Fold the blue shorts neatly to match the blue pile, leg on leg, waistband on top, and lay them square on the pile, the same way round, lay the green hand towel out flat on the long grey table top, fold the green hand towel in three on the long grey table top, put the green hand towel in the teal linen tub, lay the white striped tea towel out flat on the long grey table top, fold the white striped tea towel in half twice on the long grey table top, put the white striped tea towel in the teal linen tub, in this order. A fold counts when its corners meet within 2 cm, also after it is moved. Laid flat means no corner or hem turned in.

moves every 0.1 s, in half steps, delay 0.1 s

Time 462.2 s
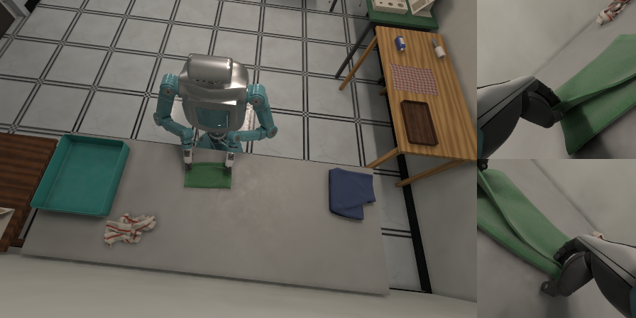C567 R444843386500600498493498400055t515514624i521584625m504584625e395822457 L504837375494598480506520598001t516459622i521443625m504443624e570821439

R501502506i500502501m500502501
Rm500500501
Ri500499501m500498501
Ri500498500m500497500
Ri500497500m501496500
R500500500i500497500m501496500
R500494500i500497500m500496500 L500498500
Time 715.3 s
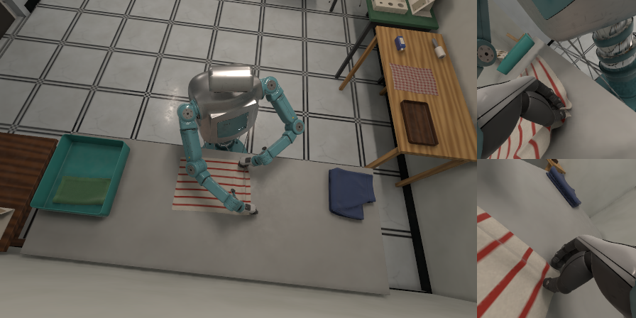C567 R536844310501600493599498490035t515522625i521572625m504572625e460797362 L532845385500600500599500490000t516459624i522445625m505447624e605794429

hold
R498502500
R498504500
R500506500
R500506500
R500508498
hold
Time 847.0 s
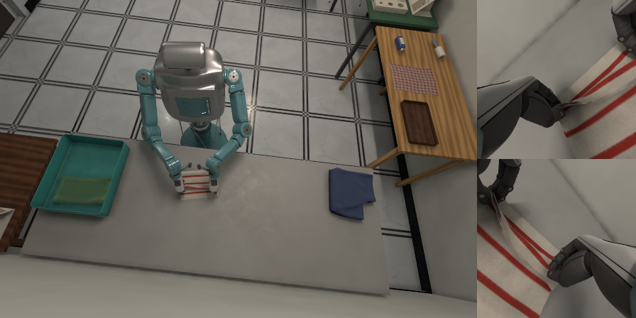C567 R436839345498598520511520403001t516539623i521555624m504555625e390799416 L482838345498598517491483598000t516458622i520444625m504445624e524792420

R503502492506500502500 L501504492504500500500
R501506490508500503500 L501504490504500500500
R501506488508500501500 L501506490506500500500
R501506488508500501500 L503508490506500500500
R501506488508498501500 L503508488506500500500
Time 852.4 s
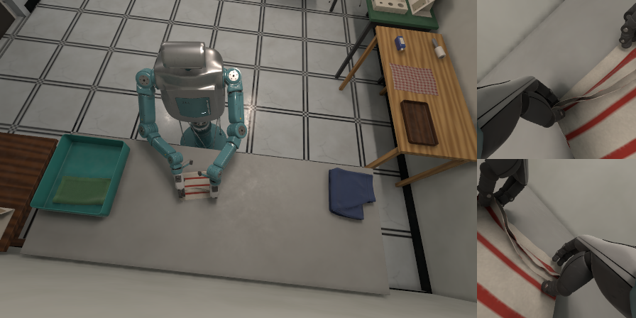C567 R436842340503597477511476403047t515516624i521578626m504578626e381809427 L483841340497596527491473596000t516458622i520444625m504445624e516786415

R501498486
R501500486
R503500486
R503500486
R501500486
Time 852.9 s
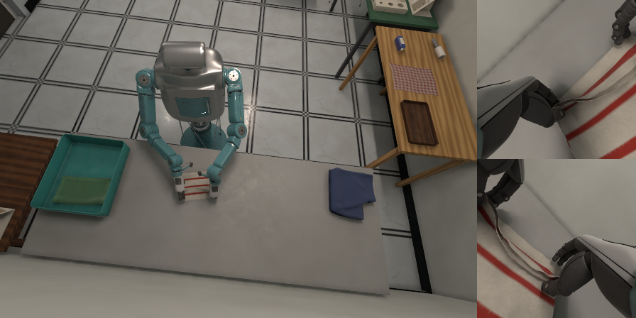C567 R437842336503597476511476404048t515515624i521578626m504578626e383808425 L483841340497596527491473596000t516458622i520444625m504445624e516786415

R501500486
R501500486
R501500486
R501500486
R503500488
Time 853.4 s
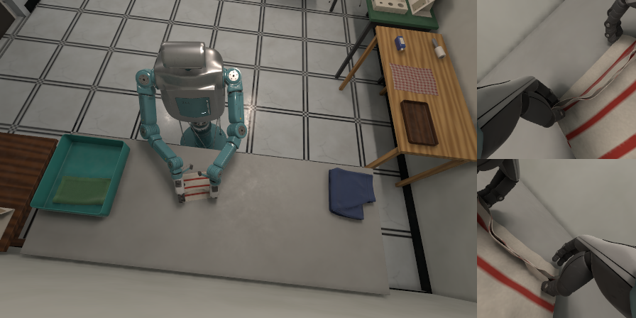C567 R437842332503597476511476404048t515515624i521578626m504578626e385806422 L483841340497596527491473596000t516458622i520444625m504445624e516786415

R503500492
hold
hold
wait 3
R498498498
R498496494
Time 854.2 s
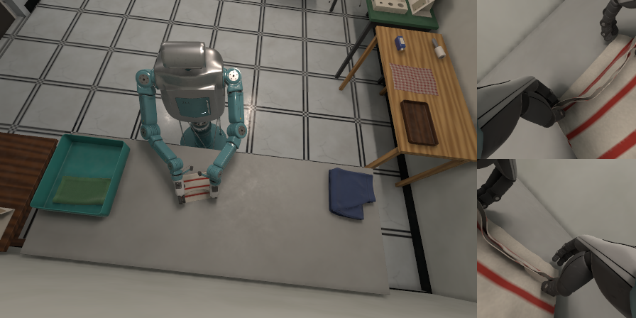C567 R438842330503597476511476404048t515515624i521578626m504578626e386805421 L483841340497596527491473596000t516458622i520444625m504445624e516786415

R499492492
R501492492
R501492492
R501494492
R501494492
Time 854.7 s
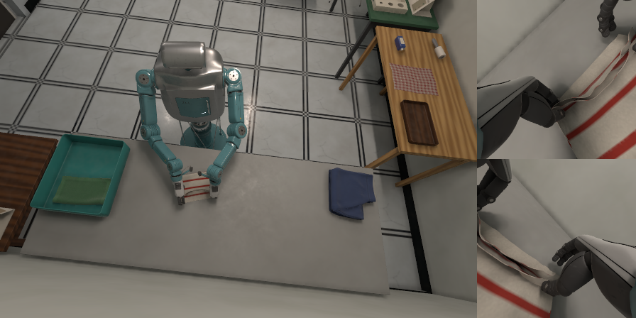C567 R437840328503597476511476404048t515515624i521578626m504578626e386803420 L483841340497596527491473596000t516458622i520444625m504445624e516786415

R501494492
R503492492
R502494494
R500496496
hold
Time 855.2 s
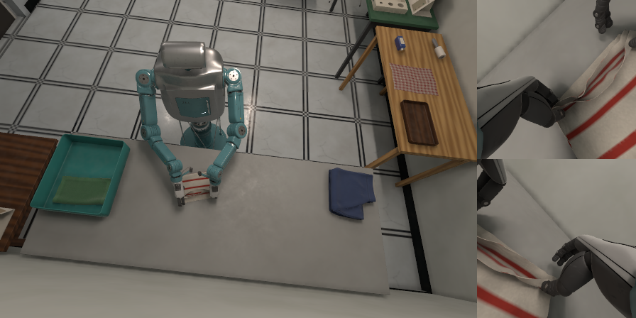C567 R438839327503597476511476404048t515515624i521578626m504578626e387802419 L483841340497596527491473596000t516458622i520444625m504445624e516786415

hold
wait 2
R502502496
R503502492
R503502488
R503502488
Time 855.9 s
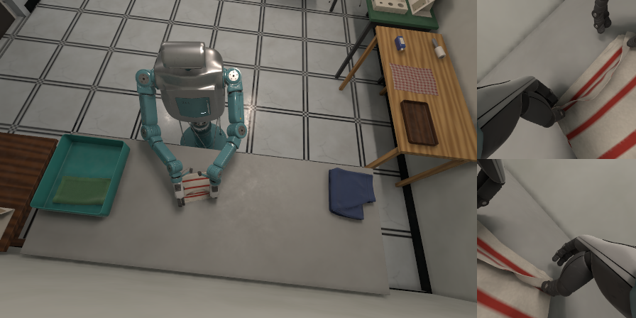C567 R438839326503597476511476404048t515515624i521578626m504578626e388801418 L483841340497596527491473596000t516458622i520444625m504445624e516786415

R503502488
R503502488
R503502488
R503504490
R503504490
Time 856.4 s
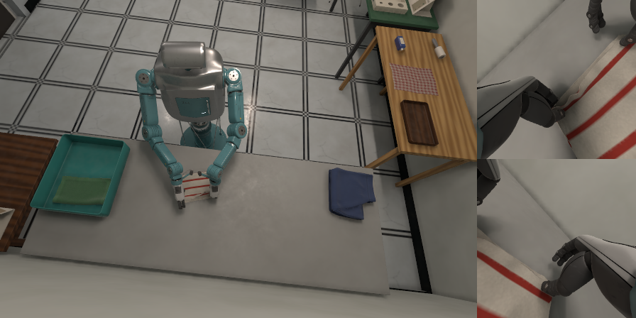C567 R438840323503597476511476404048t515515624i521578626m504578626e391799417 L483841340497596527491473596000t516458622i520444625m504445624e516786415

R503504490
R503504490
R503504490498500498500
R503504490
R503504490498502500500
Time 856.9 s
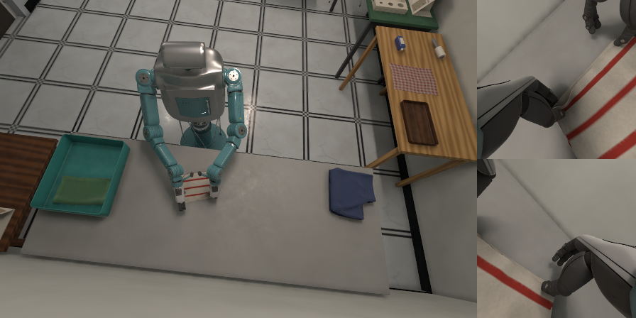C567 R439841320503597476511475404048t515515624i521578626m504578626e393798415 L483841340497596527491473596000t516458622i520444625m504445624e516786415

hold
R500502498
hold
hold
R502502500500498500500 L500502498496500500500t501489496
L500502496492500499500t500491497i500508497m500503499
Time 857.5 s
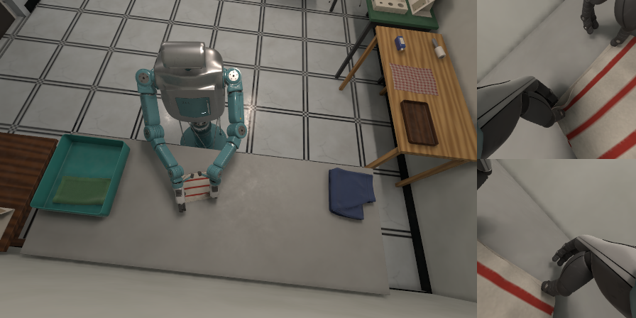C567 R439841319503597475510475404047t515515624i521578626m504578626e395797415 L483841340497596527491473596000t516458622i520444625m504445624e516786415

R500502500 L502502494490500497500t500494498i500506498m500501499
L500502494488500497500t499502500i501500499m500498500
R500502500 L500502494488500499500t499509502i501496501m500494501
R500502500 L500500494486500499500m500495501
L500500496486500499500t499510502i500493501m500494501
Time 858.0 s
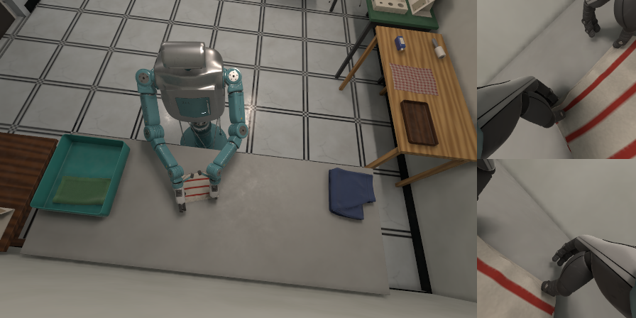C567 R440842319503597475511475404047t515515624i521578626m504578626e395797415 L483842338498598518491482598003t516461623i521443625m504442625e518789417

R500502500 L500500496484500497500t500504500i500497500m500498500e519508509
L502498496484500497500t500506500i500495500m500495500
L500498496482500499500t500501500i500499500m500499500
L500500496482500499500t500505500i500495500m500495500
L500498494482500499500t500502500i500498500m500498500
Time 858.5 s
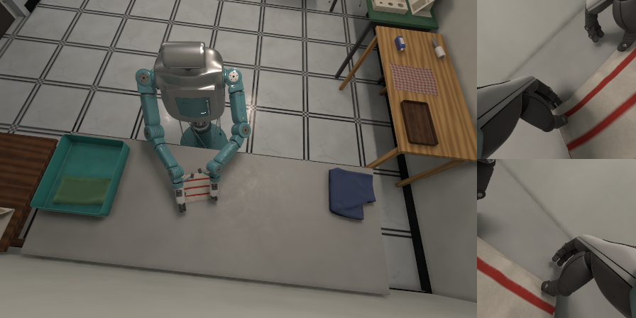C567 R440842319503597475511475404047t515515624i521578626m504578626e395797415 L484842336500600505491495599019t515470624i521436626m504436625e523792420

L500498494482500497500t500506500i500494500m500494500
L500498494482500497500t500502500i500499500m500499500
L501498490484500499500t500506500i500495500m500495500
L501498488486500499500t500502500i500498500m500499500
L503498486488500499500t500505500i500495500m500495500
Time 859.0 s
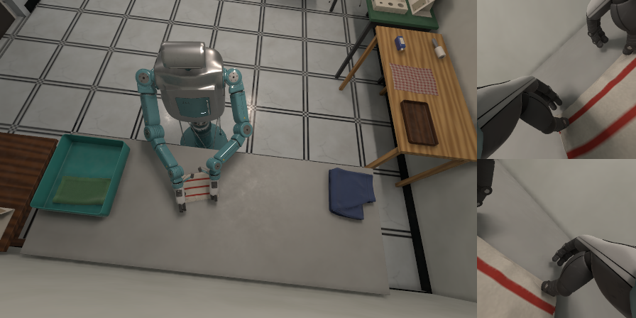C567 R440842319503597475511475404047t515515624i521578626m504578626e395797415 L484841334502599487491513599030t515476624i521431626m504431625e526795423

L503498486490502499500
L501500490
L500500496498500500500
hold
L500500500
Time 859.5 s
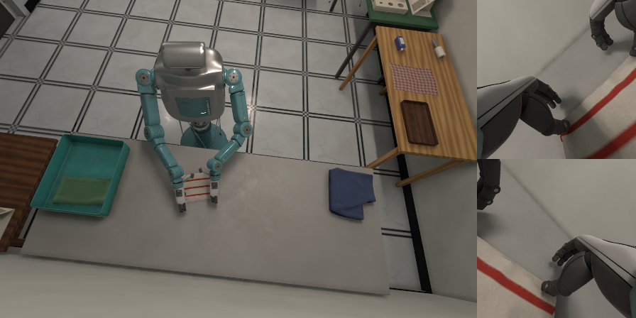C567 R440842319503597475511475404047t515515624i521578626m504578626e395797415 L484841331502598480491520598039t515480624i521426626m504426625e525796423

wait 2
R500492500 L500492500
R500484500 L500482500
R498474500 L500472500
R494468500498498502500e480494493 L500468502
R482468503500494502500 L500470506502500500500
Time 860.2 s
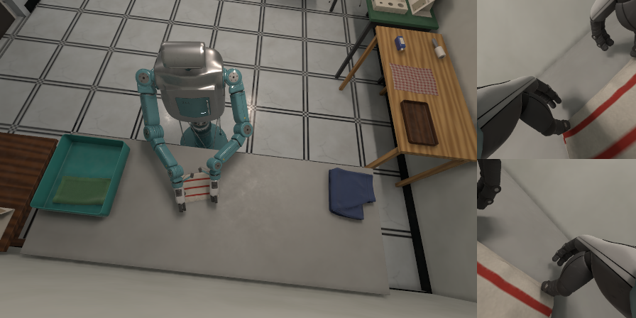C567 R440839319503597475511475404047t515515624i521578626m504578626e394796415 L484838331502598480491520598039t515480624i521426626m504426625e526795423

R470476504502488504500 L499476510504498500500t501499500i500501500m500501500
R460482505502486504500 L499484512506498500500
R458486505500486504500t500501500 L499488512508500501500
R455490507500484504500 L501490512508500501500t500499500
R455492507500484504500 L499490512508498501500i500501500
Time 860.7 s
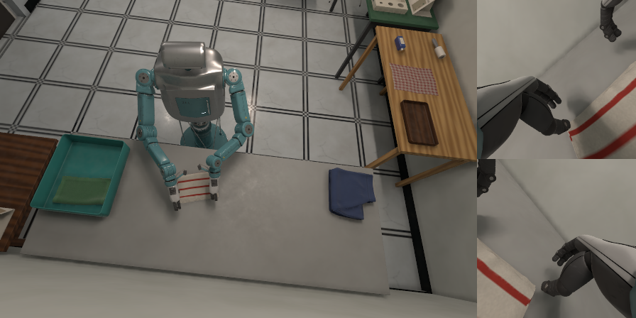C567 R432833320503597475521475405047t515516624i521578626m504578626e383796414 L484832334502599484491516598038t515480624i521427626m504427625e528793422

R455494507502484504500 L499492514508498501500m500501500
R455496507502484504500 L499492514506498500500
R455496507500482504500 L501492516506498500500
R455500507500482504500 L501492516508498501500
R455502509500480502500 L501492516508498501500
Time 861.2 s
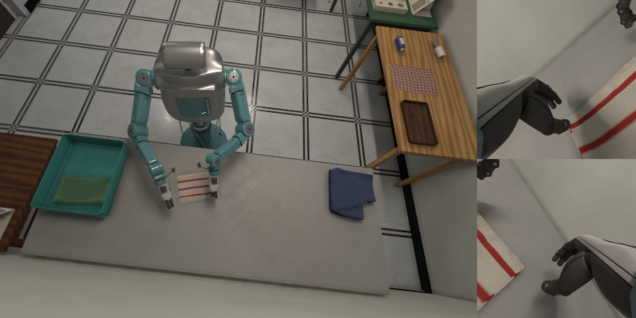C567 R421832322502597475534476409047t515516624i521578626m504578626e370795416 L484830337501599490489511599036t515479624i521428626m504428625e529793422

R455506511500480500500 L501492516506498500500
R457510513498480500500 L503494518506498500500
R459512515498478498500 L501496518506498500500
R461514514498480498500 L501496516506498500500e508494499
R465514512498482498500 L499496514506498500500
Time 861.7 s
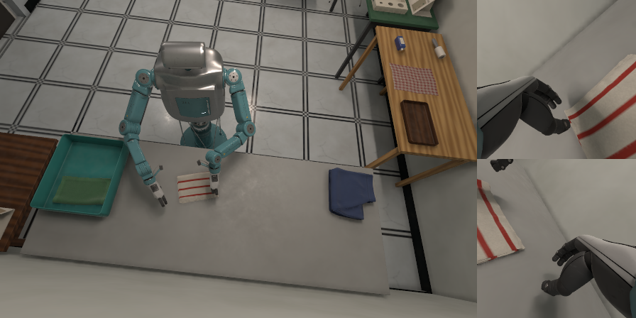C567 R409833325507597475552475418047t515516624i521578626m504578626e359794420 L484828342501600496487504599036t515479624i521428626m504428625e530792422

R473512510500486498500 L501496512504498500500
R480510507500490498500 L501498510504498502500
hold
R496502502500498500500
hold
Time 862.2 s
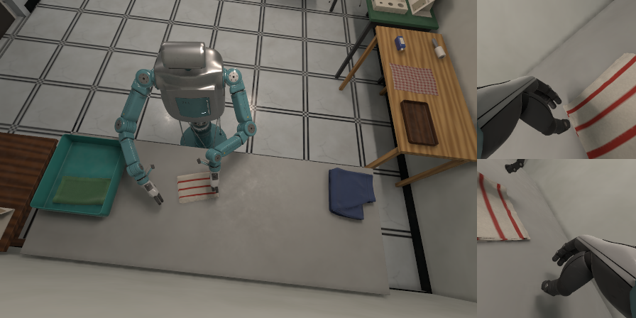C567 R402836327511596475560474425047t515516624i521578626m504578626e354793422 L484827345500600500485500599036t515479624i521428626m504428625e531792422

hold
B499500499
B492505494
B479512484
L502498504 B466520473
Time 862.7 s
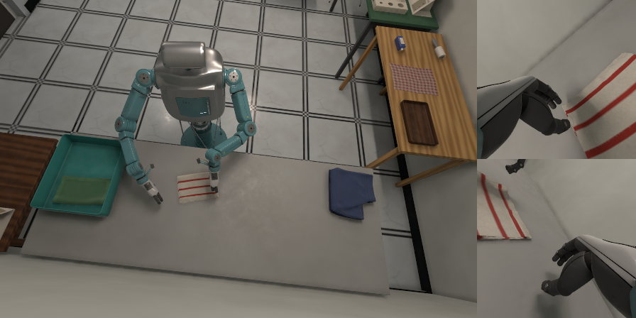C567 R401836328511596475560474425047t515516624i521578626m504578626e354793424 L484827346500600500486500599036t515479624i521428626m504428625e531792423

B458526466
B455529464
B457527466
B465521472
B477513481
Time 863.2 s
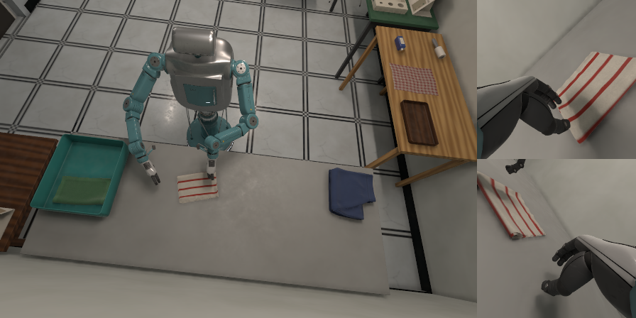C567 R394836360507596474550474418047t515516624i521578626m504578626e359793457 L478827367500600500499500600036t515479624i521428626m504428625e534792435

hold
hold
R502502496i500499500m500499500 B500500500
R512496497504500500500 L500504500
R526490497506502501500 L500504504500498500500
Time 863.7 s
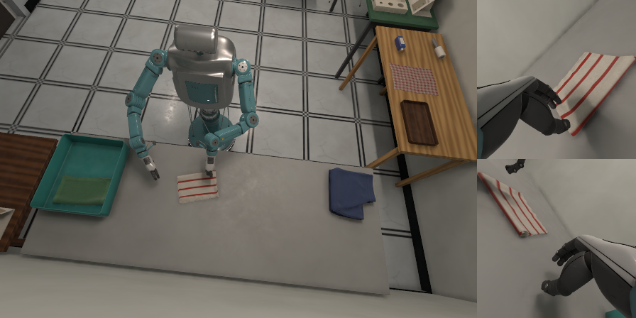C567 R393836365507596474548474416047t515516624i521578626m504578626e360793467 L477828370500600500501500600036t515479624i521428626m504428625e535792438

R539490490510504501500t500505499i500496499m500498499 L498510502500496500500
R549492487514504501500t500503500i500497500m500497500 L496516500500496500500
R559490490516506500500t500504500i500497500m500498500 L496516502500496500500
R567492491516508502500t500500501i500499500m500498500 L496516502500496500500
R569498489514510503500t500502500i500497500 L496518502500496500500
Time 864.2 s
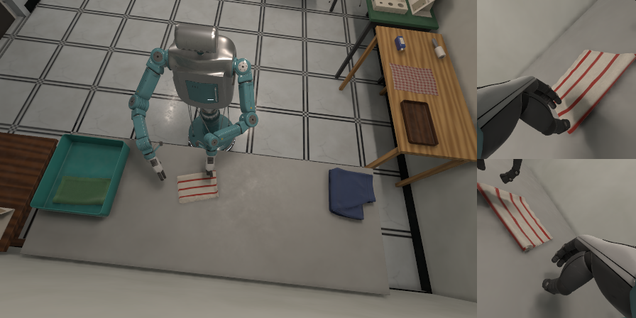C567 R406833364505599485545484412039t515520624i521574626m504575625e367791460 L476830371500600500498500600036t515479624i521428626m504428625e534793439

R569502491514510503500t500499500i500499500 L498520502500494500500
R570506497512512503500t500501500m500499500 L498520502500494500500
R568508499510512503500 L498518502500496500500
R562514500510512503500m500499500 L498516502500496500500
R556516501508512503500 L496514502500496500500
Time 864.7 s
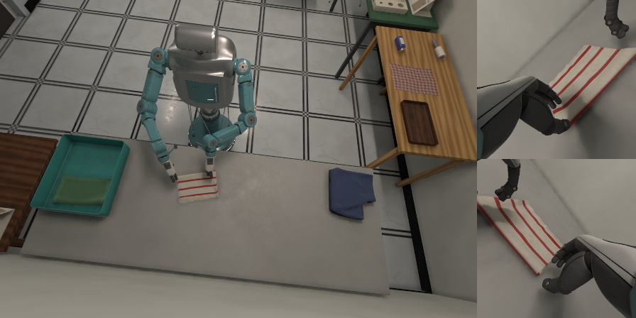C567 R424835363502600496536496407037t516521624i521572626m504573625e381790452 L476835371500600500494500600036t515479624i521428626m504428625e533795440

R545514504504510504500 L496512500500496500500
R532512503502508502500 L498508500
R516508502
R506502501
hold
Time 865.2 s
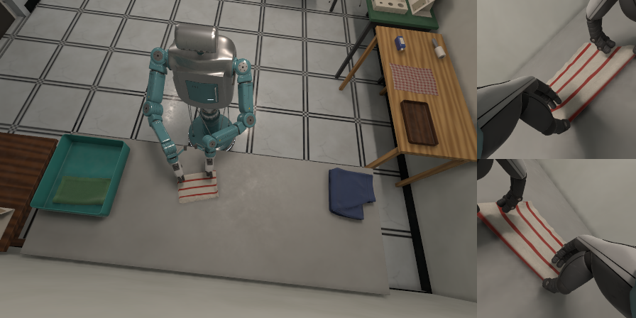C567 R432838363500600500529500404037t516521624i521572626m504573625e390790450 L475838371500600500492500600036t515479624i521428626m504428625e531796441

hold
R498504500 L500504502
R498508502 L500510502
R498512502 L500514504
R500514504 L500514504
R500516504 L500516504
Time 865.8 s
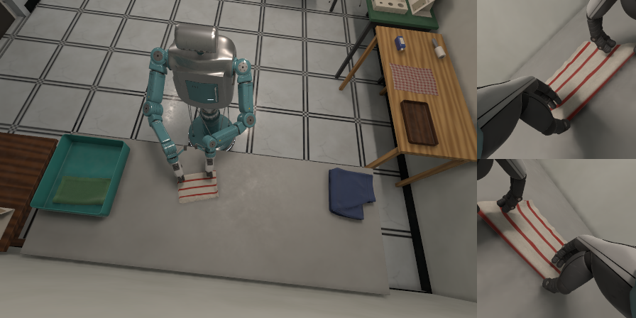C567 R432839364500600500529500404037t516521624i521572626m504573625e390790450 L475839372500600500492500600036t515479624i521428626m504428625e532797442

R500516504 L500516504
R498514504 L498514504
R500510504 L498510504
R500506500 L500506502
R500502500
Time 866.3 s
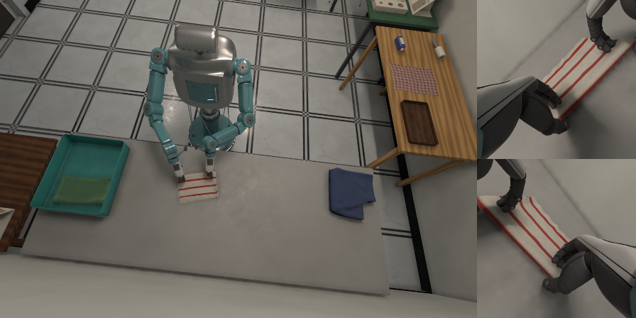C567 R432843365500600500529500404037t516521624i521572626m504573625e390792451 L475843373500600500492500600036t515479624i521428626m504428625e531799443

hold
hold
hold
R500502500 L500502500
R500504500 L500504500
R500504500
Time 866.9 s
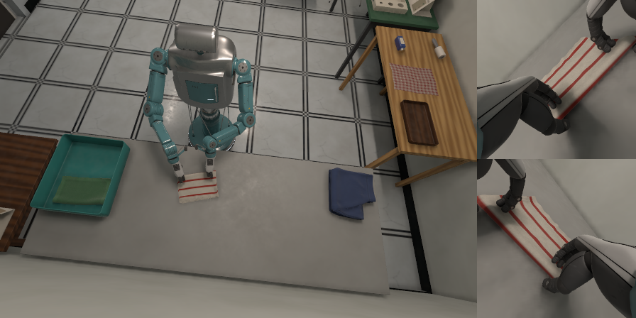C567 R432843365500600500529500404037t516521624i521572626m504573625e390792452 L475843373500600500492500600036t515479624i521428626m504428625e532799443

R500504500 L500504500
R500504500 L500504500
R500504500 L500504500
R500504500
L500502500
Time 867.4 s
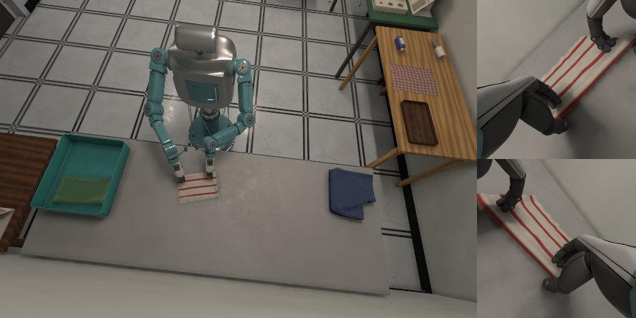C567 R432844365500600500529500404037t516521624i521572626m504573625e390793452 L475844373500600500492500600036t515479624i521428626m504428625e531799443

R500502500
L500502500
hold
R500502500
hold
L500502500
R500504500
hold
Li499499499m501500500
Rm499501501 L500504500
R500504500
R498504502 L500502502m500499500
R499504508 L499502506
R495504515502502502500 L497502512i500500501
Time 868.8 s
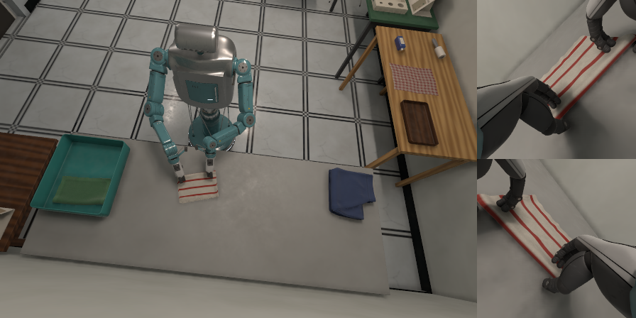C567 R432845365500600499529499404037t516521625i521572626m504572625e390793452 L475845373500600500492500600037t515479624i520427625m505428625e531799443

R494504523 L496502518502502500500
R493504533502504500500m501500500 L496502524502504502500i501501501
R494506539502506500500 L497504530500506502500
R494506543502506500500 L495504533500506500500m499501500
R494504545502506500500 L495504533502506500500i500502500
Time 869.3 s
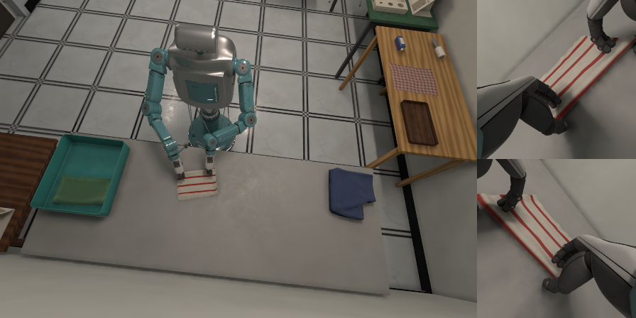C567 R431845371500600500526500404037t516521625i521573626m504573625e385797456 L475845378499600500494500600037t515479624i521427626m505427625e534801445

R494504545502508500500 L497504532502508500500
R494506545502510500500 L497504532502508500500
R496506545502508500500 L499504532502508500500
R497504547502508500500m500499501 L499504532502508500500i500501499m500500501
R497504547502510502500 L499504532502508500500
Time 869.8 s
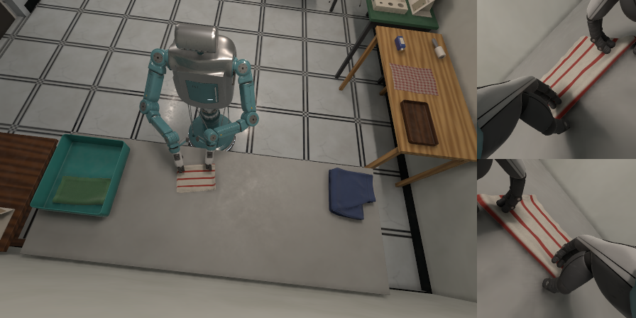C567 R430845382500600500520499402037t516521625i521573626m504573625e379802463 L474845387499600500501500600036t515479624i521428626m504428625e538803448

R497506547502510502500 L499504532502510500500
R499506546502508500500m500499500 L501504532502510500500m501500500
R499506546502508500500 L501504532500510500500
R500506546502510500500 L501504532500508500500
R500504544502510500500 L501504532502508500500
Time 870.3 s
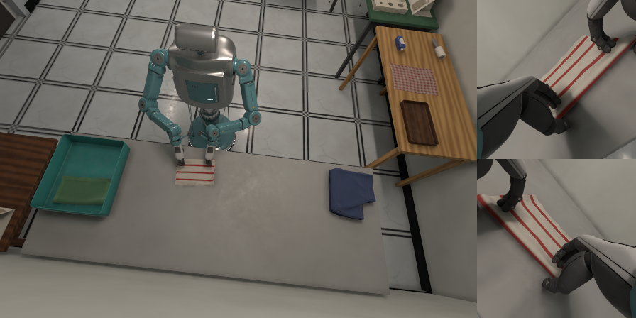C567 R430845394500600499512499401037t516521625i521573626m504572625e375806470 L474845395500600500509500600036t515479624i521428625m504428625e542805452

R502504544502508500500 L501504532502508500500
R502506544502508500500 L503504532502508500500
R504504544502508500500 L503504532502508500500i500500501
R504504544502506502500 L503504532502506500500
R504504544502506502500 L503504534502506500500
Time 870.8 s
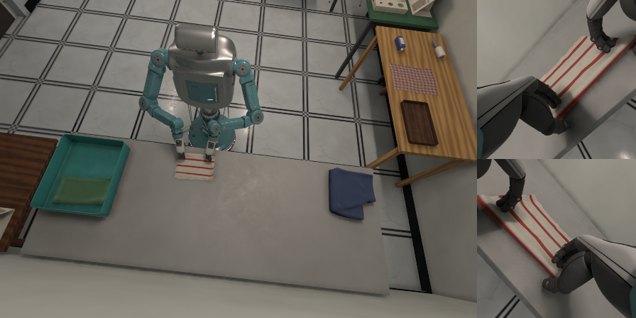C567 R431845405500600499504499400037t516521625i521573626m504572625e374810476 L475845403500600500516500599036t515479624i521428625m505428625e547806455

R502504542502506500500 L504504536502506500500m499500500
R502504542 L504504536
R504504540 L504504536
R504504538 L503504534
R503506532 L503504532i500501499
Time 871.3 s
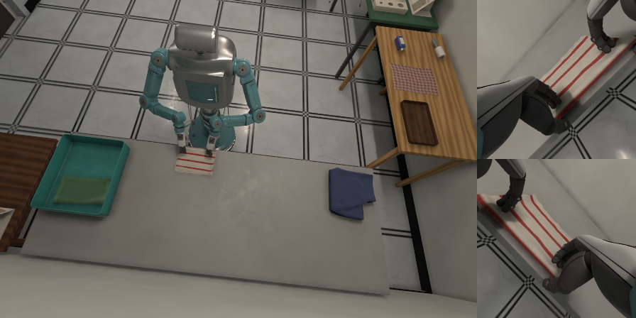C567 R432845415500600499501499400037t516521625i521573626m504572625e373813482 L475845411499600500520500598037t515479624i521428626m504427625e550808459

R503506526 L503504526
R502504518 L502504518
R501504512 L501504510m501501500
hold
hold
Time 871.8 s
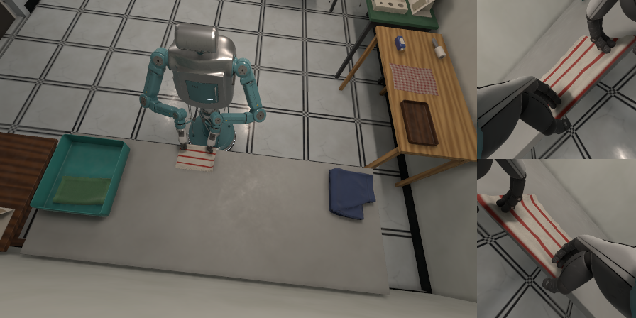C567 R432845421500600499501499400037t516521625i521573626m504572625e372814485 L476845417500600500520500598036t515479624i521428625m504428625e551809461

hold
R498506502496502500500 L500504502494502499500
R500508504490502501500m499500500 L500508504488502499500i500499500
R501510508482500502500 L501510506480500502500t500499500i500500501
R501512508474500503500t500501500i500499500 L501510506474500503500
